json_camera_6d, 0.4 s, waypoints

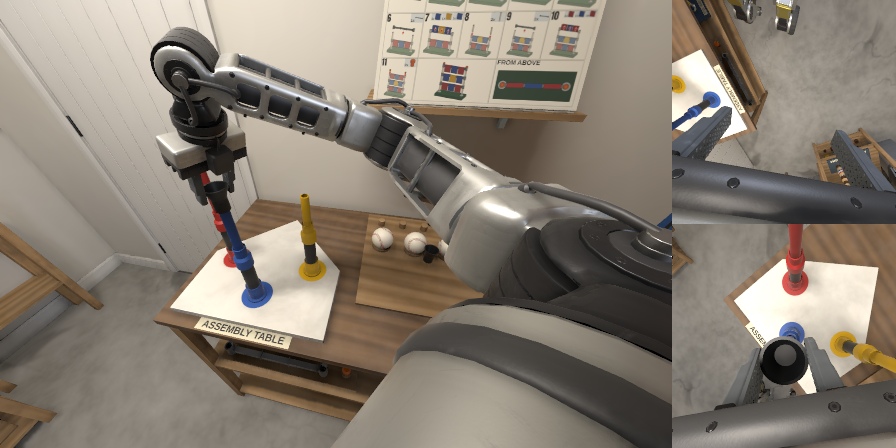R -227 -62 422, -26 60 76, 61 -51 61, 44. L -302 25 -7, 0 76 64, -73 44 -52, 110. Base. Head -43 40. Camera 584, 0 -77 -64
{"right": {"position": [-0.227, -0.062, 0.422], "rotation": [-0.751, -0.619, 0.230, 0.607, -0.510, 0.610], "gripper": 0.044}, "left": {"position": [-0.302, 0.025, -0.007], "rotation": [0.684, 0.470, -0.559, -0.730, 0.441, -0.522], "gripper": 0.110}, "base": [0.000, 0.000, 0.000], "head": [-0.751, 0.699]}

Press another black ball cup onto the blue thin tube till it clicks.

{"right": {"position": [-0.228, -0.062, 0.424], "rotation": [-0.753, -0.616, 0.232, 0.607, -0.513, 0.607], "gripper": 0.034}, "left": {"position": [-0.303, 0.024, -0.006], "rotation": [0.684, 0.468, -0.560, -0.730, 0.440, -0.523], "gripper": 0.110}, "base": [0.000, 0.000, 0.000], "head": [-0.749, 0.699]}
